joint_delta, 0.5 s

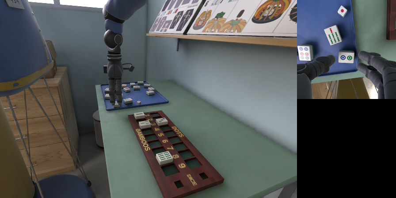R joints 100 12 -114 134 -68 -8 -54, 442 24 852, 0 0 -100, -12 -99 0, 51, tips 0 -37 177, 15 36 178, -15 36 178. Torso joints 691. Camera 406 -655 1141, 25 88 -40, 96 -26 3

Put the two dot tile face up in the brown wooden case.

R482487493483502485497488t500507500i500493500m500493500
